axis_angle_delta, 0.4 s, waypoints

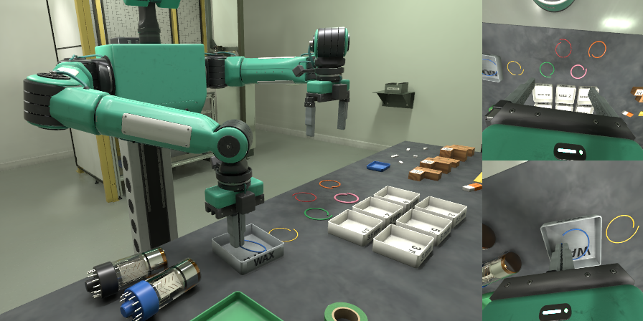R 722 -124 39, 0 1 -100, 0 100 1, 2. L 660 212 214, 0 0 -100, 0 100 0, 110. Camera 1221 -464 394, -78 56 -29, 59 81 -3

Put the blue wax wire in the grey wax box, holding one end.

right position: 0.0 0.2 -1.9; rotation: -0.28 -0.95 -0.13 0.1; gripper: 0.0
left position: 0.0 0.0 0.0; rotation: 0.20 -0.95 -0.22 0.1
